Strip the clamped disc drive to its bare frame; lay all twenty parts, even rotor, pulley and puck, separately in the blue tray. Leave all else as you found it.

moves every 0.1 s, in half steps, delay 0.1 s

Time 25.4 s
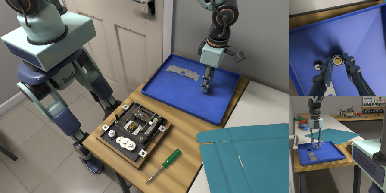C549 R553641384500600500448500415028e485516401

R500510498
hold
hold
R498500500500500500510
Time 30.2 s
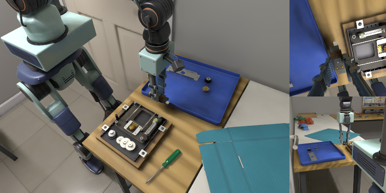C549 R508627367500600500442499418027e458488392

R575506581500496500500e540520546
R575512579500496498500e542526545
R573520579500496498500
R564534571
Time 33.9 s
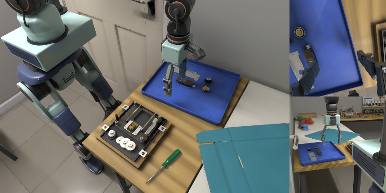C549 R520631376500600500444500417096e468494398

R436500413500504500500
R433500411
R436500413498504500500
R441502419498504500500
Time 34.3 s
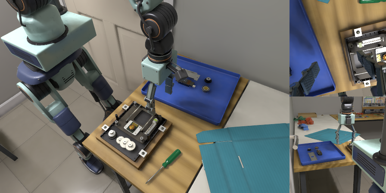C549 R506631357501600500442501418096e461492388

R451508434
R466516453500502502500
R482522476
R494520493
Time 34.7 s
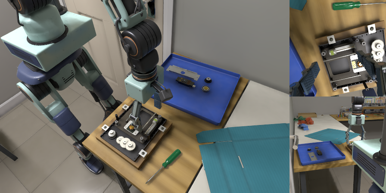C549 R497633344500600501441501420096e457492379

R500512500
hold
R502500500
hold
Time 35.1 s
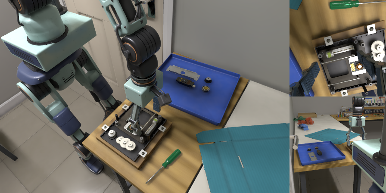C549 R497635344500600500441500420096e458494378

hold
hold
R500500500500500500460
R500500500500500500460
R500500500500500500460
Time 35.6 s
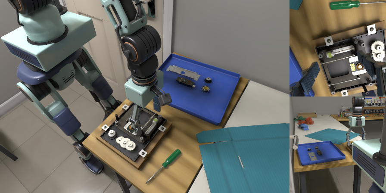C549 R497635344500600500441500420093e458494378

R500500500500500500460
R500500500500500500490
R500500500500500500490
R500500500500500500490
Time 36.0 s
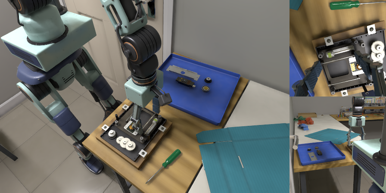C549 R497635344500600500441500420085e458494378

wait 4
R500488500
R502478501
R521470509
R545472516
R574482525500498500500
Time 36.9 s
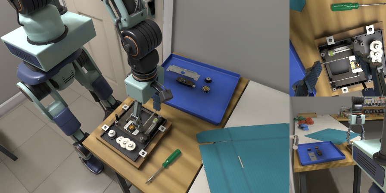C549 R499631344500600500440500420085e457492380

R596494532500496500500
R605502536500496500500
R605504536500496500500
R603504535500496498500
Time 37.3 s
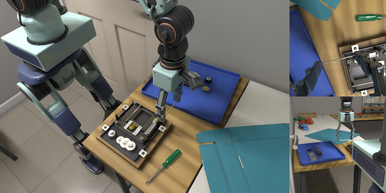C549 R518629351499600500442499418085e465497384

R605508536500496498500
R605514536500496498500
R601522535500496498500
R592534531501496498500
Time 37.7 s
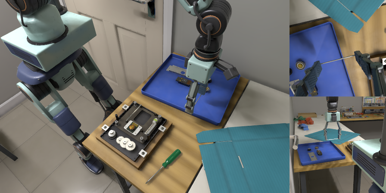C549 R540631359499600500445499417086e477508388

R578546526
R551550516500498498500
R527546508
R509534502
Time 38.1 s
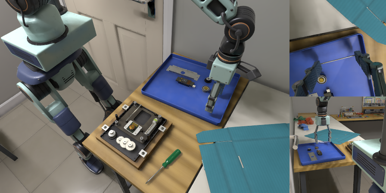C549 R557640365498600500447499416085e487524390

R502522500
R500508498
hold
hold
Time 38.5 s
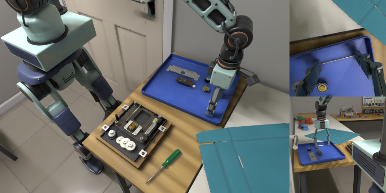C549 R558645365500600500447500415085e488528390

hold
R500500500500500500511
hold
hold
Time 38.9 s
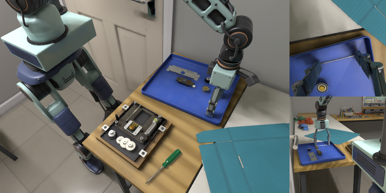C549 R558645365500600500447500415090e488527390

hold
hold
hold
R498486500
R493468498
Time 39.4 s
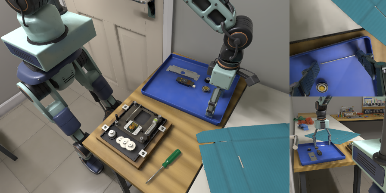C549 R558645365500600500447500415096e488527390

R468452493
R438444490500502500500
R414452486500504500500
R399468483
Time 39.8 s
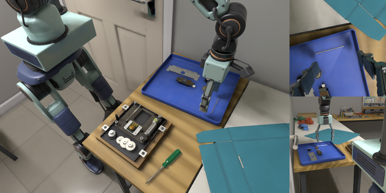C549 R549634363500600500446500416096e483516390

R393484483500504502500
R391490481
R391494481500504502500
R391498481
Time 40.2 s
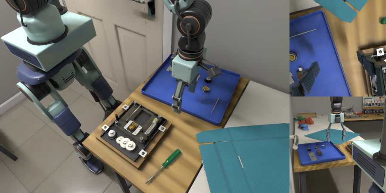C549 R525631359501600500444500417096e471500388

R391500481500504502500
R391500483
R391500483500504502500
R397502484
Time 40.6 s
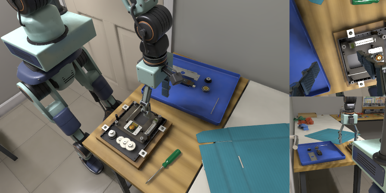C549 R502630355501600500442500419096e459491386

R418510485500502502500
R442518489
R468520495
R489520498
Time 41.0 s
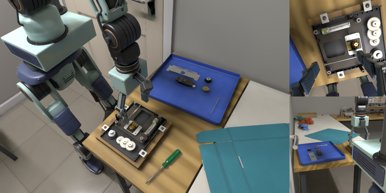C549 R486633352501600500441500420096e451487382

R500512500
R502504500
hold
hold
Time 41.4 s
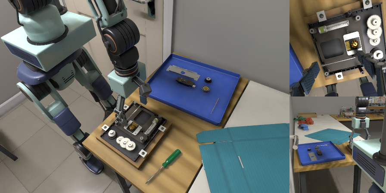C549 R485635352500600500441500420096e452488381

R500500500500500500460
R500500500500500500460
R500500500500500500460
R500500500500500500460
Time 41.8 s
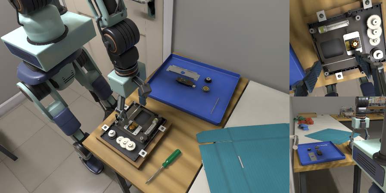C549 R485635352500600500441500420086e452488381

R500500500500500500490
R500500500500500500490
R500500500500500500490
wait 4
R500490500
R504478501
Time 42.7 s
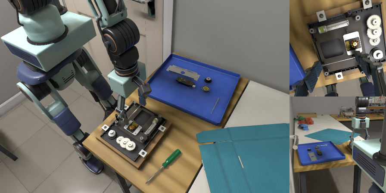C549 R485635352500600500441500420085e452488381

R517470504
R539472509
R569482514500498500500
R591492519
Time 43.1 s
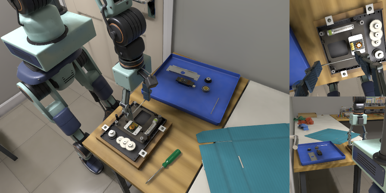C549 R491629354500600500441500420085e451486384

R602500523500496500500
R604502522
R604502522500496498500
R602502523
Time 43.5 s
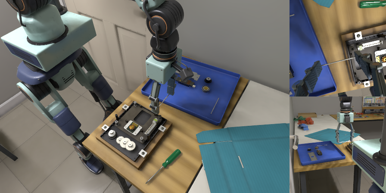C549 R513629358499600500443499418085e461492388

R600506523500498498500
R604510522501496498500
R604516522
R597524520500496498500
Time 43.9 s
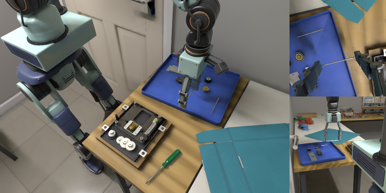C549 R536630363499600500445500417085e473502390

R585536519
R572546516500498498500
R546548510
R521544503
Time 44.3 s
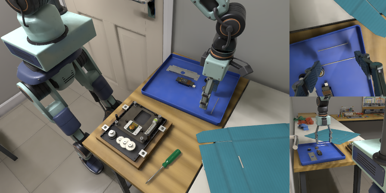C549 R553639367499600500446499416085e484517391

R506532501
R500518500
R500508500
hold
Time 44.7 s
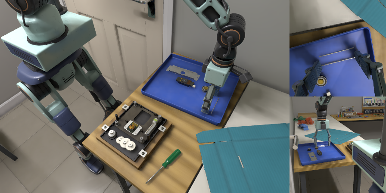C549 R554645368500600500446500416085e487523391

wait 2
R500500498500500500510
R500500498500500500508
R500500500
hold
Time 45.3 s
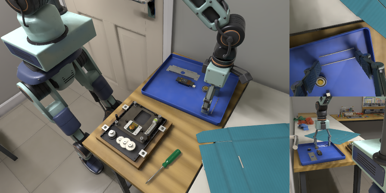C549 R554645367500600500446500416093e487523391

hold
hold
R500490500
R500482500
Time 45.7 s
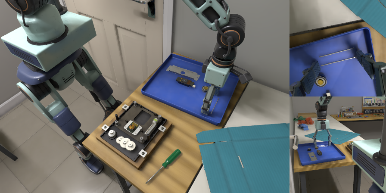C549 R554645368500600500446500416093e487523391

R500480500
R498484500
hold
R500496500
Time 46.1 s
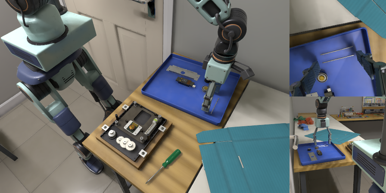C549 R554641368500600500446500416093e486521391

hold
hold
R498488499500496500460
R488472495500490500460
R465458484500470500460
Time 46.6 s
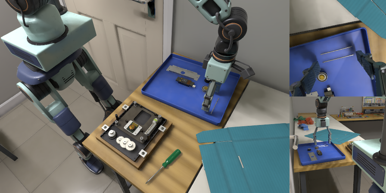C549 R554640368500600500447500415090e485520391

R442454473500446500460
R423464463500430500460
R414476457500422500472
R407486455500418502500e441452461
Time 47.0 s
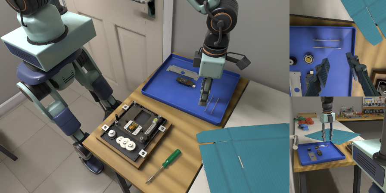C549 R543631362501600500481500402038e476508386

R407492457500420502500
R405496455499418502500
R407498455499418502500
R409500456500422502500
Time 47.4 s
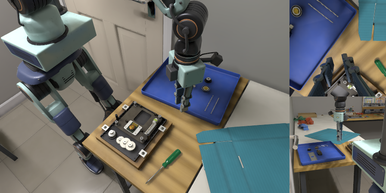C549 R522629352501600500540499409024e463498377

R416504461500432502500
R438518472500456502500
R461530483500478502500
R486530491
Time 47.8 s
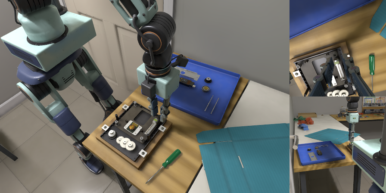C549 R505630344500600500578500438024e451495369

R495522497
R500512500
hold
hold
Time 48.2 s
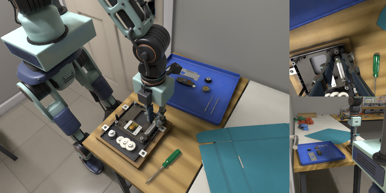C549 R503635343500600500580500441024e452497366

hold
R500500500500500500476
hold
hold
hold
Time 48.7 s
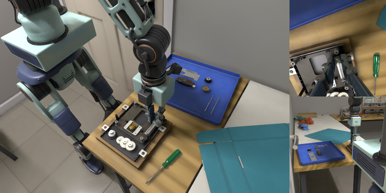C549 R503635343500600500580500440014e452497367

hold
hold
hold
hold
R500488500
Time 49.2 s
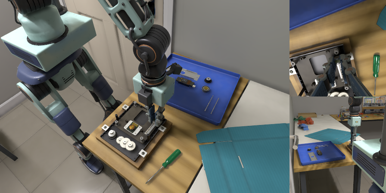C549 R503635343500600500580500440013e452497366

R502476501
R513466511
R530466524
R557476542500498500500
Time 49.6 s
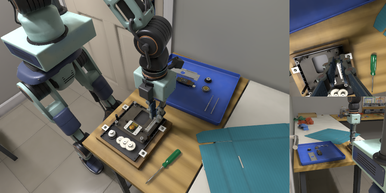C549 R505630345500600500580500440013e451495368

R577492555
R587500563500498500500
R588500565500496500500
R585500564
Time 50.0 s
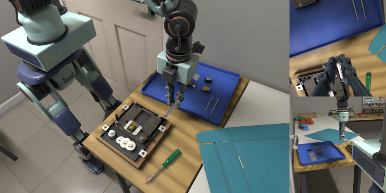C549 R521628357499600500581501442013e458497374

R587500563500498498500
R590502565500496498500
R588502565
R586504566500498498500
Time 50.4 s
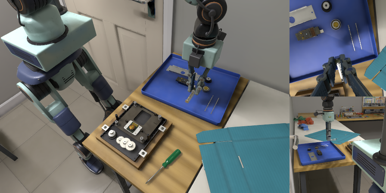C549 R540628371499600500583501444013e470504380

R586508566500498498500
R585514562501496498500
R584522560501496498500
R575536554
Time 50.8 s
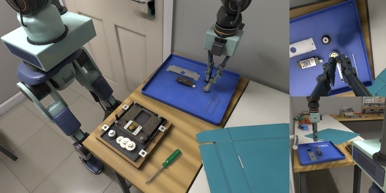C549 R559630385499600500584501446013e481515387

R563546547500498498500
R540548529
R520542514
R507530502
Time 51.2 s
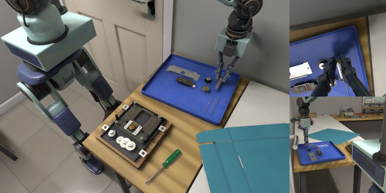C549 R570640393499600500585500447013e490531394

R500520500
R500510500
hold
R500500500
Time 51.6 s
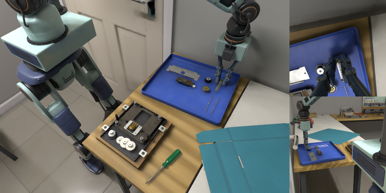C549 R570643393500600500585500447013e491534394

hold
R500500500500500500510
R500500500500500500509
hold
hold
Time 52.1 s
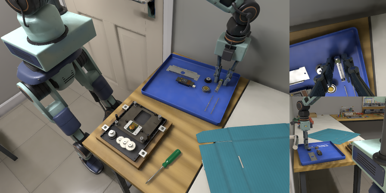C549 R570643393500600500585500447022e491534394

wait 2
R500486500
R497470497500502500500
R480450486500512500500
R459442473500528500500
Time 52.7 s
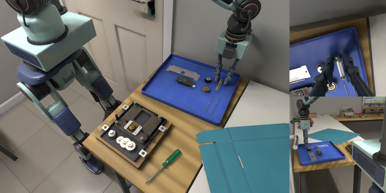C549 R570640393500600500584500446022e491532394

R438448455500546500500
R422466443500560502500
R415484438500566502500
R413492437502570501500
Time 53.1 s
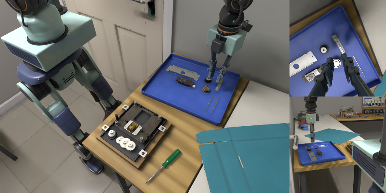C549 R558630384501600500563499422022e482515390

R413496437502570501500
R413498437500568502500
R413500437500568502500
R415500438500568500500
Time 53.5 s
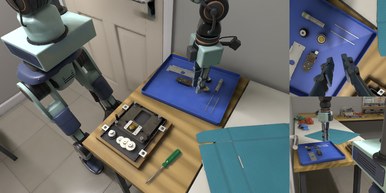C549 R539629370501600500516500401022e472503387

R413500437500568502500
R413500439500566502500
R418500440500562502500
R422502443500554502500
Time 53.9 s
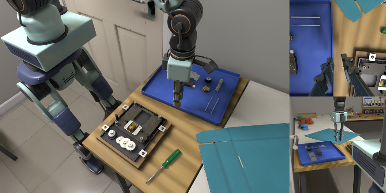C549 R520629357501600500465500406022e465496385

R443514458500534500500
R462528472498516500500
R483530488
R495522497
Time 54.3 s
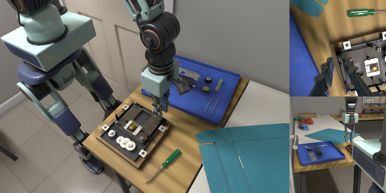C549 R508632347501600500441500420022e461495381

hold
hold
R500500500
hold
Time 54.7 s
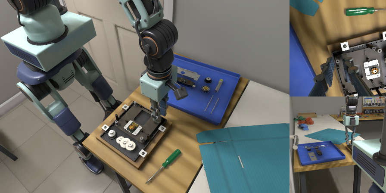C549 R507635347500600500441500420022e462496380

R500502500500500500478
hold
hold
hold
hold
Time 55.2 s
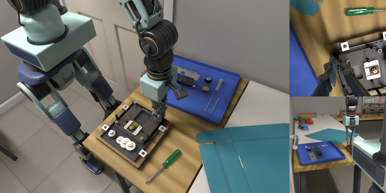C549 R507635347500600500441500420009e462496380

hold
hold
hold
R500488500
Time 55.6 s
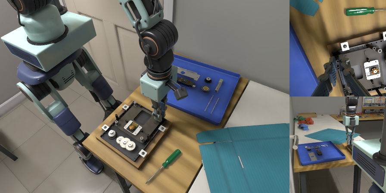C549 R507635347500600500441500419009e462496380

R502476501
R516468508
R537472518
R565486532500496502500
